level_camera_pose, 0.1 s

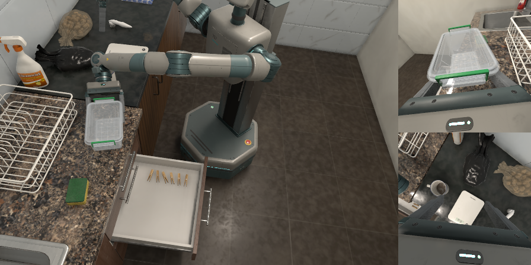R -400 769 1182, -20 98 -7, -31 0 95, 128. L -311 934 720, 15 50 -85, -98 0 -17, 117. Camera 1424, 6 80 59, 100 -7 0
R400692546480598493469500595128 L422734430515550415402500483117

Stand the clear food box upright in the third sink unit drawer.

L430734422511550414401500488107
